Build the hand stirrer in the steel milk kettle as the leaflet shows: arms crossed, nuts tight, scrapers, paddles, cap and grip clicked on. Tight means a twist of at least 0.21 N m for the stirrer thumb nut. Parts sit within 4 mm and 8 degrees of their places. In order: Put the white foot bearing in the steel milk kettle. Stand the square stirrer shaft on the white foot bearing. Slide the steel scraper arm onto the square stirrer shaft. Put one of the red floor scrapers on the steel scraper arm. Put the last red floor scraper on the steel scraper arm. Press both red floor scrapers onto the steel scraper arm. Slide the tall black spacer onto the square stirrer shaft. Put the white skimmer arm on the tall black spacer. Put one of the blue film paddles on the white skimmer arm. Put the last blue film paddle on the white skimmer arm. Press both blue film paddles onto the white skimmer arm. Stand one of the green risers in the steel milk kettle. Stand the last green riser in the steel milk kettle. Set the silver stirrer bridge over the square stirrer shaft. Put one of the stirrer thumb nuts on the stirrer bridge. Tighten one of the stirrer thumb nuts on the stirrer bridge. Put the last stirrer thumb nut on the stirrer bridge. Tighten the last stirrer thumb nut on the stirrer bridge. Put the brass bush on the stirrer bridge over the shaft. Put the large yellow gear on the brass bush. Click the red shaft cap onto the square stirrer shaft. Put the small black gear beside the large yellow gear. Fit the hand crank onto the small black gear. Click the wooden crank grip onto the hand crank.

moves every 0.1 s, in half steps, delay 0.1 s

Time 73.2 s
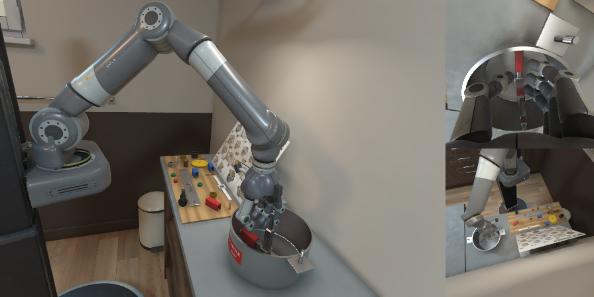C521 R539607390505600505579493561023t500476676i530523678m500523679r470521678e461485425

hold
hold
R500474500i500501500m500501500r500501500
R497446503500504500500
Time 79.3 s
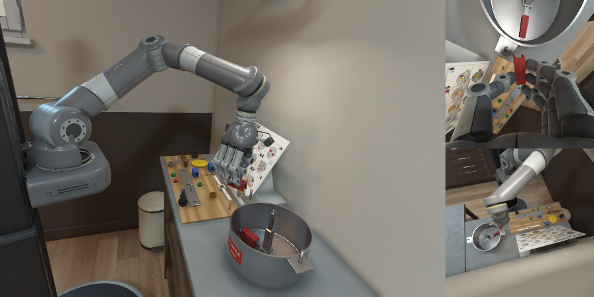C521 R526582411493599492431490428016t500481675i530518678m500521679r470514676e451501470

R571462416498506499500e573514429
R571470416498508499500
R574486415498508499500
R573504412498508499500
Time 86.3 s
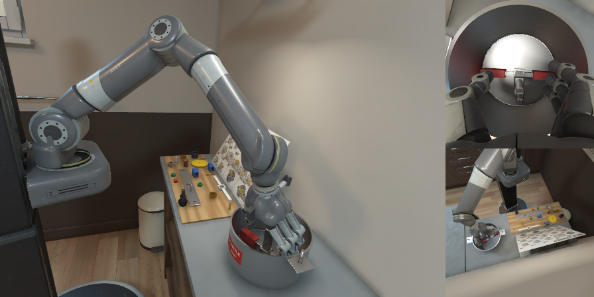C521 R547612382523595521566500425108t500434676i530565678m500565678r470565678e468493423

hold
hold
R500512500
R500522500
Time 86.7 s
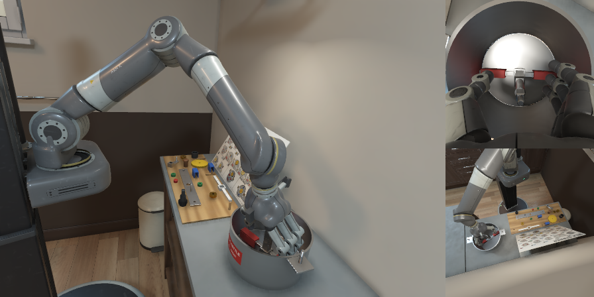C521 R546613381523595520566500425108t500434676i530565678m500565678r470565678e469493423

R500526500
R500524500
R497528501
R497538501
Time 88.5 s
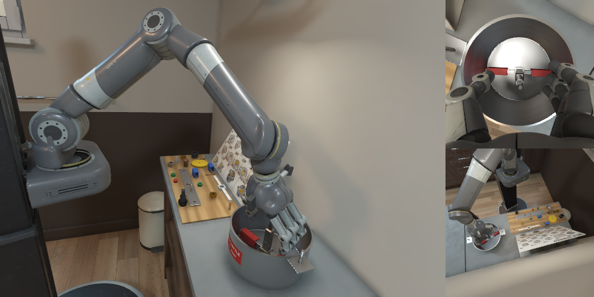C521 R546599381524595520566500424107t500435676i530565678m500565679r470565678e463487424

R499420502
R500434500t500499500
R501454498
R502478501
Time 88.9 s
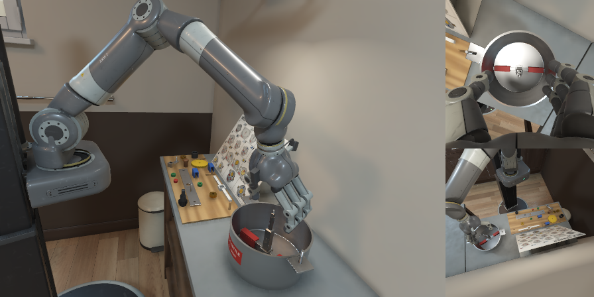C521 R546584381524595520566500425109t500433676i530565678m500565678r470565678e458482424

hold
hold
hold
R494480513t500504500i500496500m500495500r500495500
R486462531t500512500i500488500m500488500r500487500
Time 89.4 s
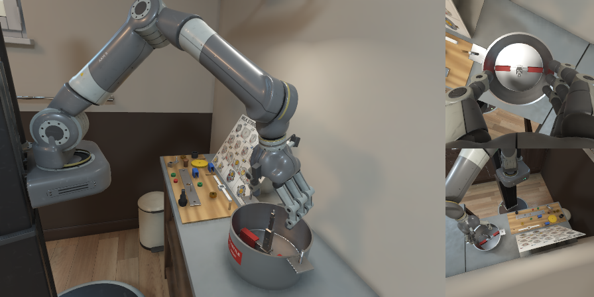C521 R546583382523595520566500425109t500433676i530565678m500565678r470565678e456481424

R471466562i500488500m500488500
R462484591500498500500t500509500i500488500m500488500r500488500
R455500607499490502500t500505500i500488500m500488500r500488500e440470542
R451510610497480501500t500505500i500488500m500488500r500488500
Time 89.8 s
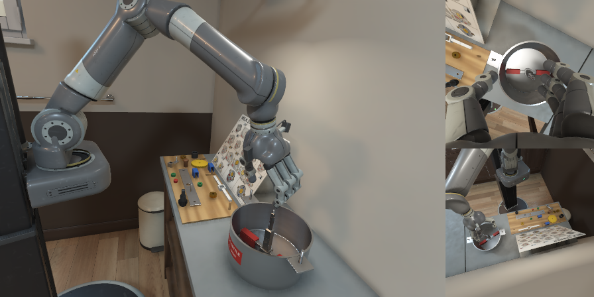C521 R540577397523595521567500426084t500444676i530551678m500551678r470550678e444473432

R453518613497468501500t500506500i500488500m500488500r500488500
R453522611497456503500t500510500i500488500m500488500r500488500
R453524611497450503500t500512500i500490500m500490500r500495500
R453524611497446503500t500512500i500495500m500495500r500495500
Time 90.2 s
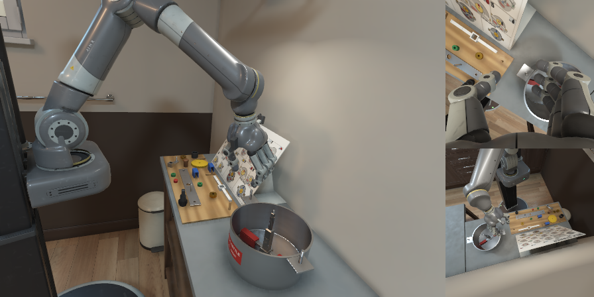C521 R529581422516596524584499447062t500451676i530537678m500537678r470536678e434469435

R451522612497446501500t500512500i500497500m500497500r500496500
R453522613497446501500t500502500i500498500r500498500
R453522611496444501500t500507498i500494499m500494499r500494499e489504528
R453524613496444501500t500502500i500499500m500499500r500500501e491508533
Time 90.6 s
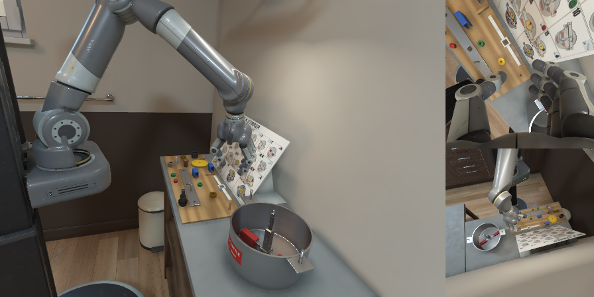C521 R519586447505597525599498486048t500461676i530532678m500532678r470532678e430469439

R453524613497446501500t500508498i500497499m500497499r500497499e494508532
R453524611498446499500t500502500i500502500m500502500r500501500
R453524611498446499500t500503500i500499500m500499500r500498500
R453524613497446497500t500500501i500502501m500502501r500502501
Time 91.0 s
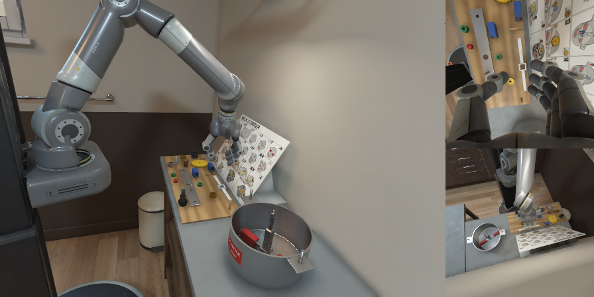C521 R508592472495597523596498528040t500466675i530530678m500530677r470530678e429471447

R452522615497446497500
R451522612499446497500
R453524613499446497500i500501500
R453524613499448497500e498528552
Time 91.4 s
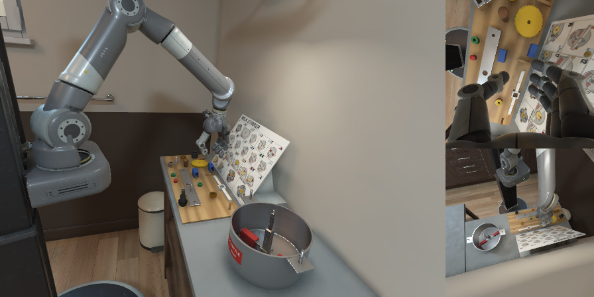C521 R498597498489598517576498565042t500466676i530531678m500531678r470531678e429475456

R453524613499452497500e495532553
R451524612501458498500e493534553
R451524610501468498500
R452526609501480498500
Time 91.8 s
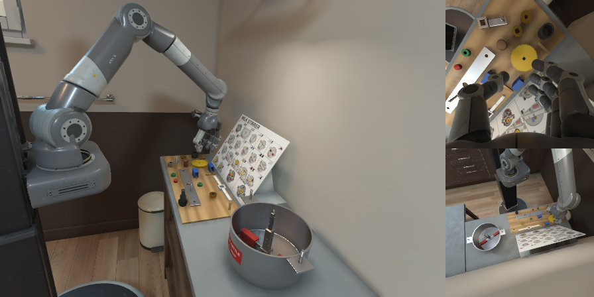C521 R487602523485598511549498587042t500466676i530532678m500531678r470532678e428483468

R456528602503492499500
R461528588503498499500
R475530559
R488532532
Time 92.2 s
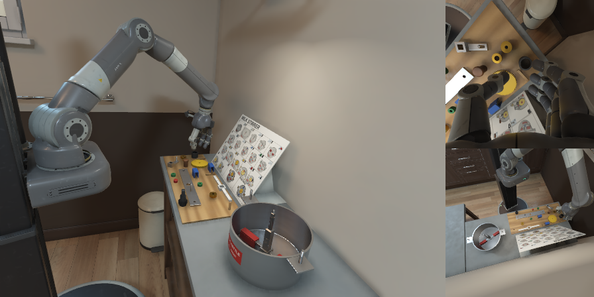C521 R479608542485598509543498590042t500466676i530532678m500531678r470532678e427490477

R497520510
hold
R501498498
hold
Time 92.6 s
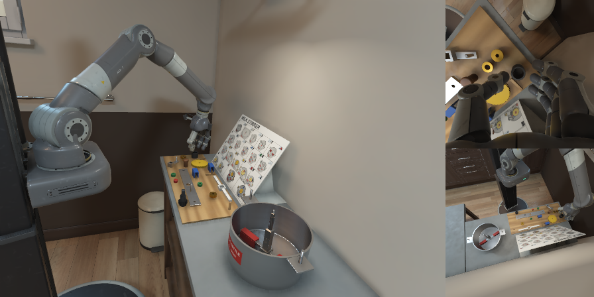C521 R477612546486598510543497590042t500466676i530532678m500531678r470532678e427493479

R502502501
R501512498
R499522497
R501528498
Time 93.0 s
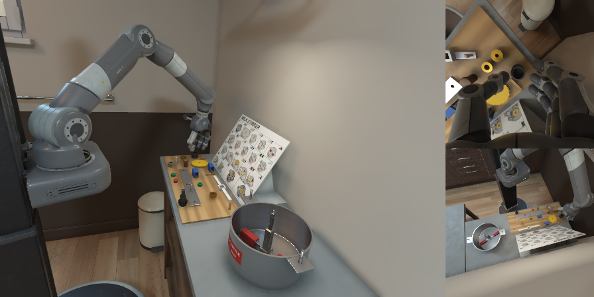C521 R477614546486598510543497590042t500466676i530532678m500531678r470532678e428494480

R501528498
R501526498
R498520499
R498510499
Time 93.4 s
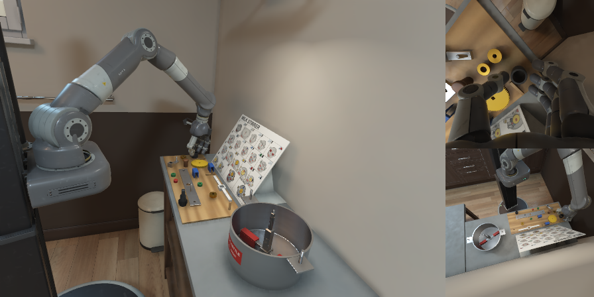C521 R478620546486598510543497590042t500466676i530532678m500531678r470532678e429496481

hold
hold
Rt500504500i500495500m500496500r500495500
Rt500505500m500495500r500494500
Rt500505500i500495500m500495500r500494500
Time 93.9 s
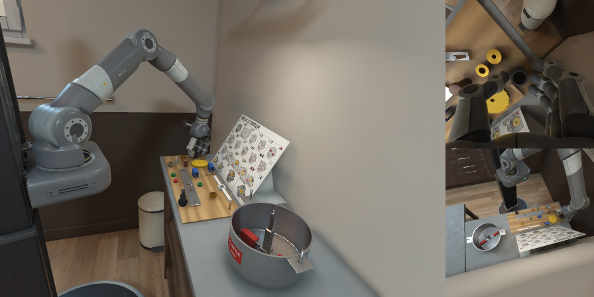C521 R477620546486598510543497590038t500468676i530530678m500530678r470529678e429496481

R500500500t500505500i500495500m500495500r500494500
Rt500501500i500499500m500499500r500499500
Rt500507498i500497499m500496499r500497499
Rt500514495i500494497m500492497r500494497
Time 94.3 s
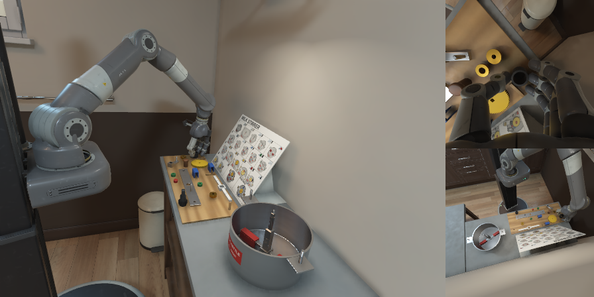C521 R477620546486598510543497590033t500471676i530525678m500527679r470524678e429496481

Rt500518493i500492497m500489496r500492497
Rt500515494m500488496
Rt500514495i500495499m500483495r500495499
Rt500511497m500481495
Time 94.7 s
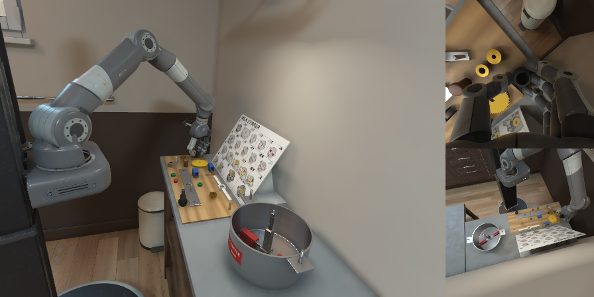C521 R477620546486598510543497590030t500477674i530517675m500531679r470516675e429496481

hold
hold
R501480498t500509498i500500501m500483496r500500501
R505460491t500508498i500501501m500486497r500501501
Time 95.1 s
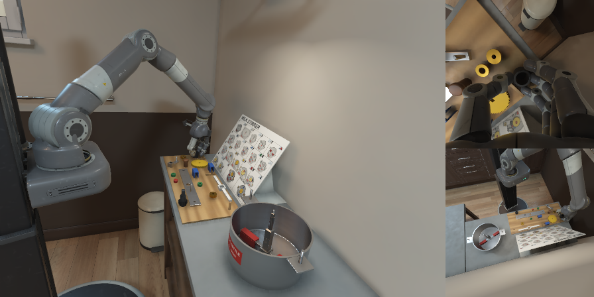C521 R477619546486598510543497590030t500477675i530515675m500530679r470514675e429496481

R516454463t500507498i500502501r500502501e493468475
R530460434t500506498i500502501m500487497r500502501e501462465
R539464412t500504499i500503501m500488497r500503501e509458452
R545466399t500503500e513460447
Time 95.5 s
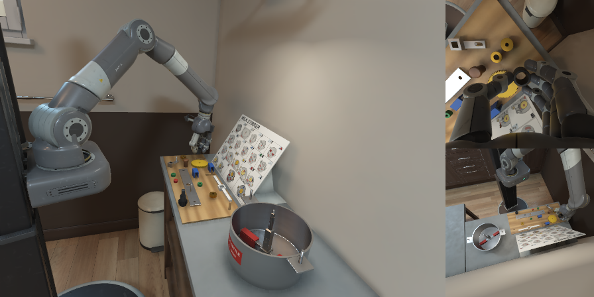C521 R482611536486598511543496590031t500476675i530517676m500530679r470516676e428490476

R547468393t500503499i500502500m500489497r500502500e515464446
R548472391499502502500t500503499r500502500e515468448
R548474391i500502501m500491498
R547474393m500490498
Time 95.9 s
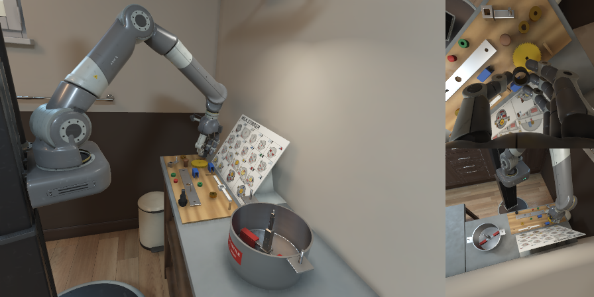C521 R492604512486598512544496590031t500474676i530519677m500528679r470519677e431481464

R547474393498502499500t500506498i500500501m500489497
R548474391t500507498i500499499r500499500
R546474391
R547474393500502500500
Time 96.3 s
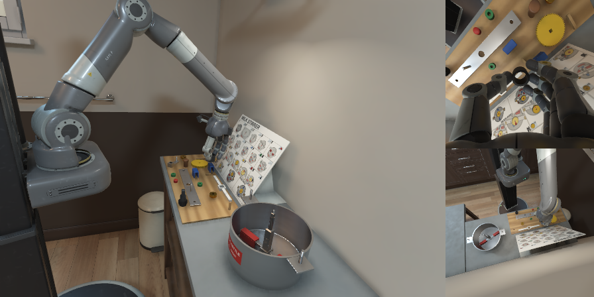C521 R502598488487598511545496589031t500474676i530520677m500528679r470519677e434476452

R547476393e515492467
R548474391497502501500
R547474393497502501500
R547474393
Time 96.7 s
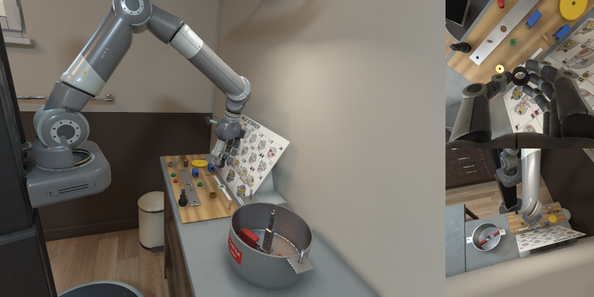C521 R512593464486598512546496589031t500474676i530519676m500528679r470518677e437474444

R547474393500502500500
R547476393500504500500
R547476393
R548476391
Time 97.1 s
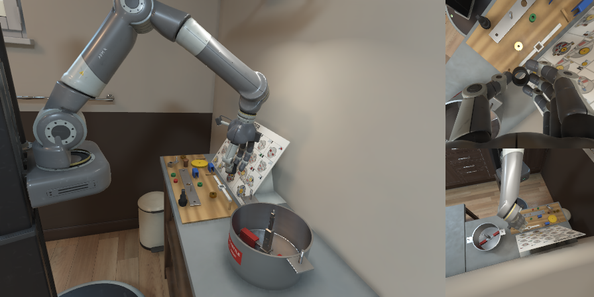C521 R524586437487598512548496588031t500474676i530519676m500528679r470518677e445474434

R547474393498502499500
R545474393e536518472
R547476393500502500500e541524471
R548476391
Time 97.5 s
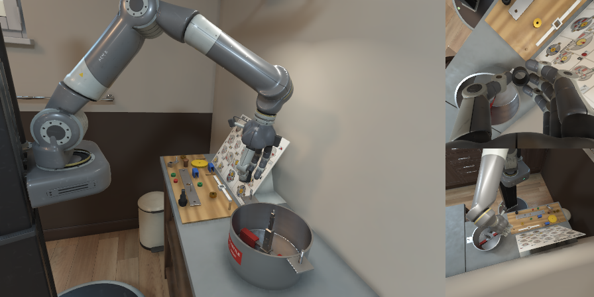C521 R534581413487598512549496587031t500474676i530519676m500528679r470518677e453478426

R548476391
R545478395
R542484402
R539490414
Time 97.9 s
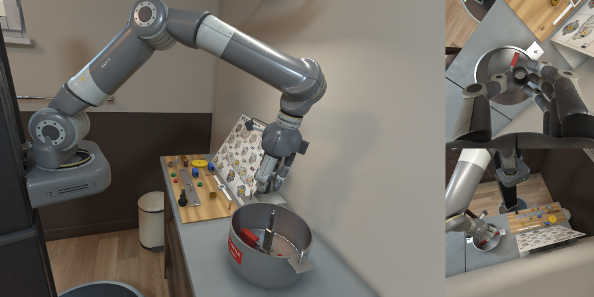C521 R543576390486598512549496587031t500474676i530519676m500528679r470518677e463486415

R525506441
R512518470
R503516490
hold
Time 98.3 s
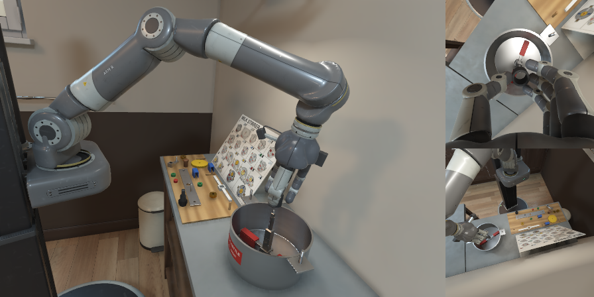C521 R547578381486598512549496587031t500474676i530519676m500528679r470518677e467490410

R500500500
hold
R501502503
R499516502499504497500
R499532504499506497500
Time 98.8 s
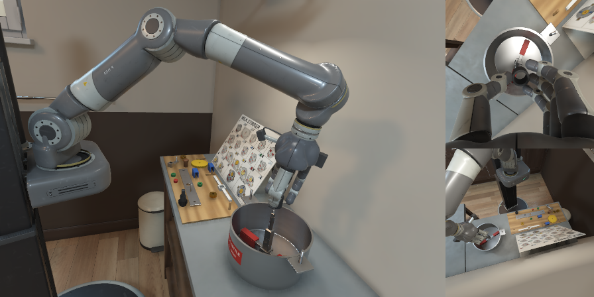C521 R547580381488599512550496586031t500474676i530519676m500528679r470518677e467490411

R499540504
R500542500
R501542498e511514506
R500540500e512514508
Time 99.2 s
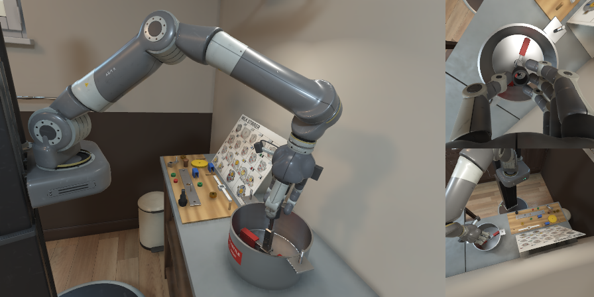C521 R547589381488599512551496586031t500474676i530519676m500528679r470518677e469493412

R499538502
R500538500
R501530498
R500520500
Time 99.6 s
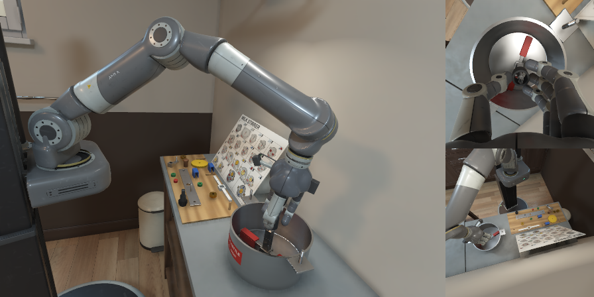C521 R547597381488599512551496586031t500474676i530519676m500528679r470518677e471495412

R498514499
R498514499
hold
hold
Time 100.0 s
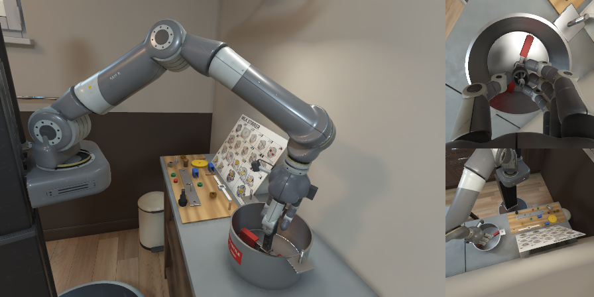C521 R547600381488599512551496586031t500474676i530519676m500528679r470518677e472496412

hold
R500516500
R500534500
R500542500
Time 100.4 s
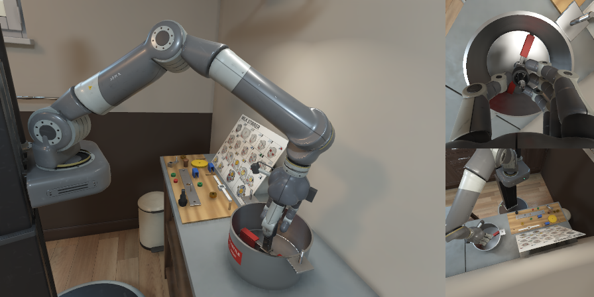C521 R547603381488599512551496586031t500474676i530519676m500528679r470518677e473497412

R500538500
R500536500
R500534500
R500528500
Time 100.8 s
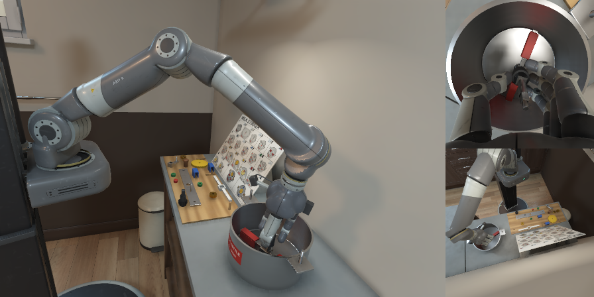C521 R547612381488599512551496586031t500474676i530519676m500528679r470518677e475501411

R500520500
R500510500
hold
hold
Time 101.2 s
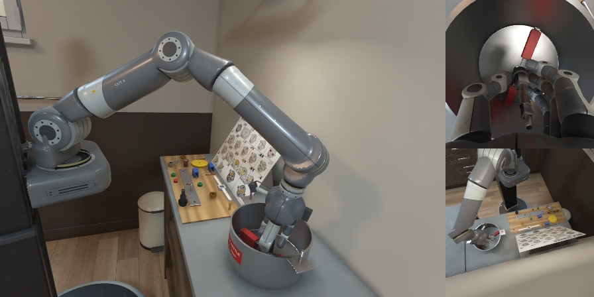C521 R547615381488599512551496586031t500473676i530519676m500528679r470518677e476502411

Rt500505499m500491498
R500500500t500502499m500497499
Rt500499500i500501500m500501500r500501500
Rt500498500i500502500m500502500r500503500
Rt500497500i500504500m500503500r500504500
Rt500496500i500505500m500504500r500505500
Rt500492500i500511501m500507500r500512501
Ri500511501m500503499r500512501
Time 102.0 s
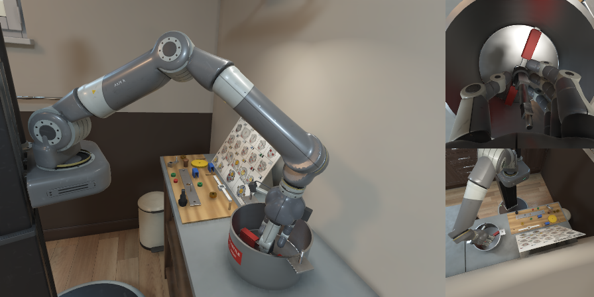C521 R547615381488599512551496586039t500470676i530524676m500532679r470523677e476502411

hold
hold
R500496500i500502501
R500480500r500501500
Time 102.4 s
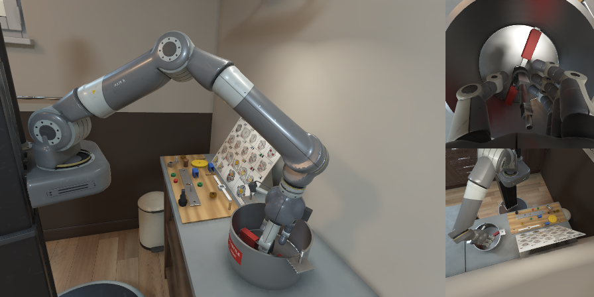C521 R547615381488599512551496586047t500464676i530533677m500534678r470533678e476502411

R500458500
R497436501
R499420502e479472506
R500402500e477470505
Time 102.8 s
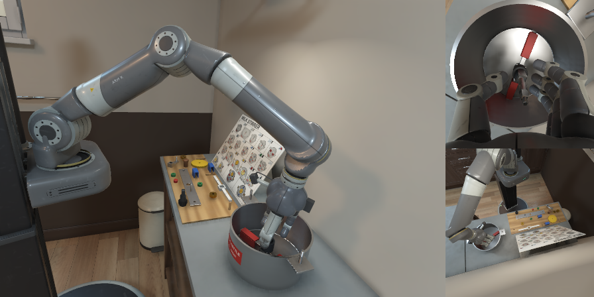C521 R547604381489599512551496586047t500464676i530534678m500534678r470534678e472496412

R499394504e474466502
R486416529e468462515
R476450562500504500500
R464488591498512499500
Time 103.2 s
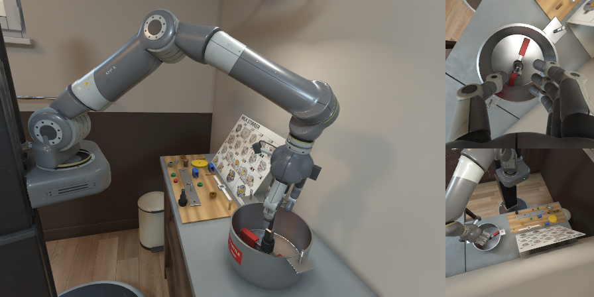C521 R545584385489599512552495585048t500464676i530534678m500534678r470534678e464487416

R458512604496520499500
R457524608494526498500
R457526608495530496500
R455528607493532496500e448476563
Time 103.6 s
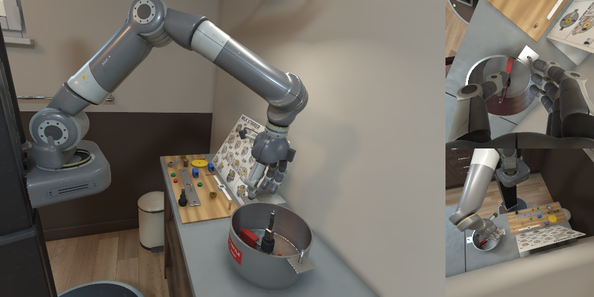C521 R538586405492599510563497577048t500464676i530534678m500534678r470534678e456481425

R455530605492532498500e452482564
R457530608492530498500e456488559
R457530606492532498500e456492557
R455532605494532498500e460498558
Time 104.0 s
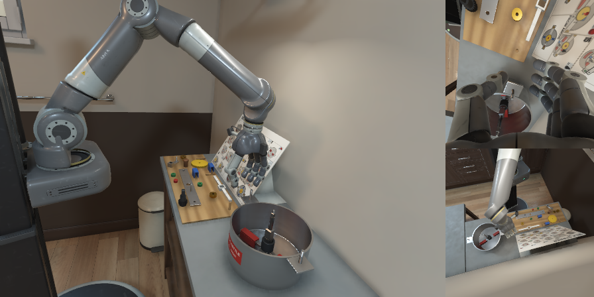C521 R528594432498600506582499558048t500464676i530534678m500534678r470534678e443476442

R458536604494530498500
R458540604494526498500
R460544598494522498500
R466548586496512499500
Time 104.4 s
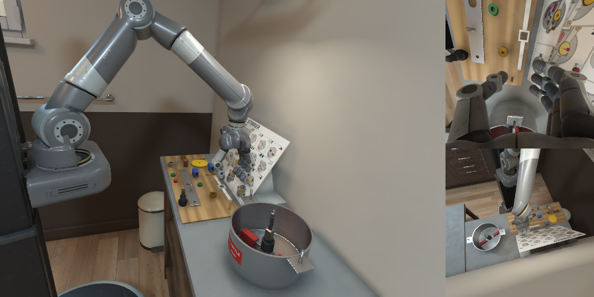C521 R519602455500600501592500538048t500464676i530534678m500534678r470534678e436478456

R471554569500504500500
R483552539
R493542515
R499524504500500500500
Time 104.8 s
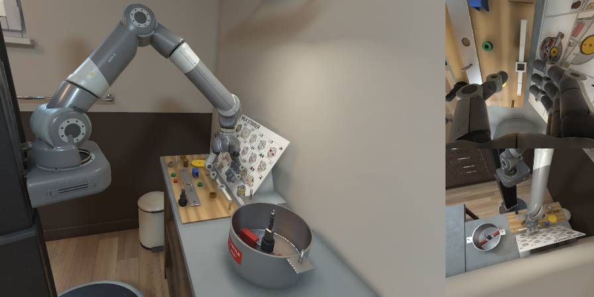C521 R514613467500600500594500535048t500464676i530534678m500535678r470534678e437483462

hold
hold
hold
Rt500505500i500496500m500496500r500497500
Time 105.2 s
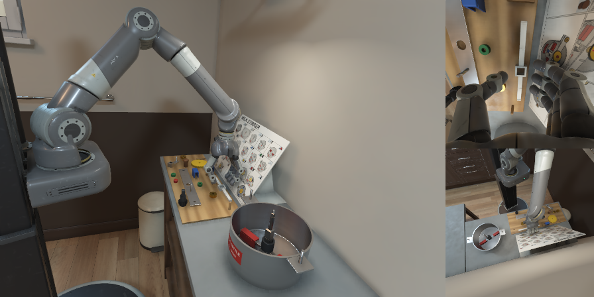C521 R514615468500600499594500535048t500464676i530534678m500535678r470534678e437483463

Ri500495500m500495500r500496500
Rt500505500i500495500
Rt500504500i500496500m500495500r500496500
Rt500502499i500499500m500499500r500500501
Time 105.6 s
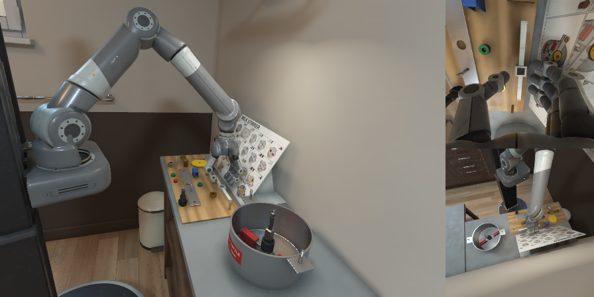C521 R514615468500600500594500535038t500468676i530529678m500530678r470530678e437483463

Rt500508498i500496499m500497499r500497500
R500502500t500502500i500499500m500499500r500499500
R502512501t500506498i500497499m500497499r500497499
R504522501t500498501i500500501m500500501r500499500
